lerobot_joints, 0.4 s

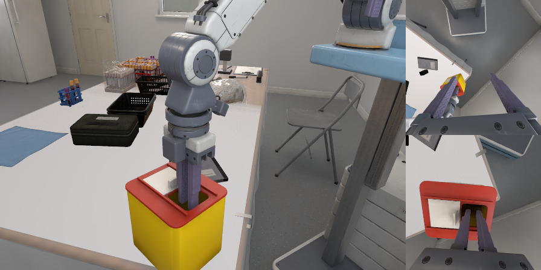R joints -9 69 63 0 48 -6, 833 -102 149, 0 0 -100, -26 97 0, 14. L joints -22 7 107 0 65 22, 610 50 463, 0 0 -100, 0 100 0, 80. Torso joints 824. Camera 1004 221 457, -47 -77 -44, -86 51 3
{"right_j1.pos": -8.6, "right_j2.pos": 68.6, "right_j3.pos": 63.4, "right_j4.pos": -0.3, "right_j5.pos": 48.0, "right_j6.pos": -6.2, "right_grip.pos": 17, "left_j1.pos": -22.2, "left_j2.pos": 7.2, "left_j3.pos": 107.4, "left_j4.pos": 0.0, "left_j5.pos": 65.4, "left_j6.pos": 22.2, "left_grip.pos": 100, "t1.pos": 824.2}

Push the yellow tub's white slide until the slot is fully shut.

{"right_j1.pos": -7.1, "right_j2.pos": 62.6, "right_j3.pos": 64.3, "right_j4.pos": 0.4, "right_j5.pos": 53.3, "right_j6.pos": -8.5, "right_grip.pos": 59, "left_j1.pos": -8.8, "left_j2.pos": 6.4, "left_j3.pos": 108.4, "left_j4.pos": 0.0, "left_j5.pos": 65.2, "left_j6.pos": 8.9, "left_grip.pos": 100, "t1.pos": 824.1}
